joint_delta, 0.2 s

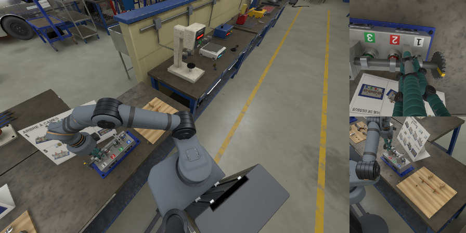R joints 15 -79 58 61 -20 71 155, 421 396 145, 0 0 -100, -94 35 0, 12. Torso joints 835. Base. Camera 2 132 848, 49 -30 -81, -52 -85 0

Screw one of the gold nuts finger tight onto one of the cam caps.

R500500498503500499480510 B500500500
